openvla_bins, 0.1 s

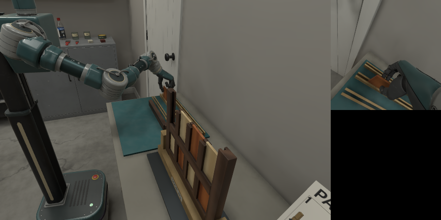R 3 -120 1156, -2 86 51, 94 -15 29, 20, tips 15 29 124, 24 64 125, 6 64 125, -10 40 66, -21 39 60. Base. Camera 571, 1 -86 -51

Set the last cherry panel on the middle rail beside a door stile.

128 128 128 128 128 128 44 128 130 128 128 126 128 128 126 128 128 128 128 128 128 128 128 128 128
